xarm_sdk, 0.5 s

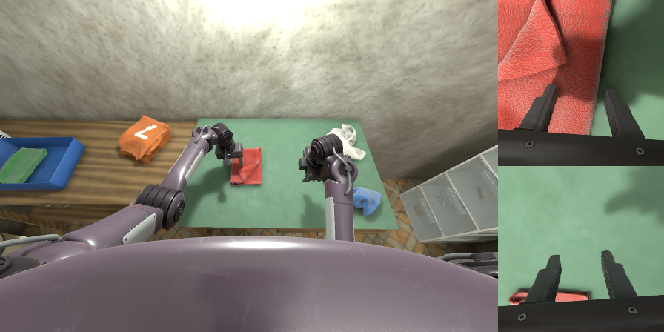R 448 -214 152, 14 0 -99, -99 0 -14, 44. L 566 65 34, 0 -17 -99, 0 99 -17, 52. Base. Head 0 60. Camera 122 0 779, 50 0 -87, 0 -100 0
right.set_servo_cartesian([448.4, -214.2, 152.1, -172.2, 0.0, -89.8])
right.set_gripper_position(337)
left.set_servo_cartesian([566.1, 65.5, 34.2, -170.1, 0.0, -180.0])
left.set_gripper_position(404)
base.move(0.0, 0.0, 0.0)
head.move(-0.1, 60.1)

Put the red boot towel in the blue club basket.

right.set_servo_cartesian([448.4, -214.3, 152.0, -172.2, -0.1, -89.8])
left.set_servo_cartesian([566.1, 65.0, 28.1, -170.1, 0.1, -180.0])
head.move(0.0, 60.0)
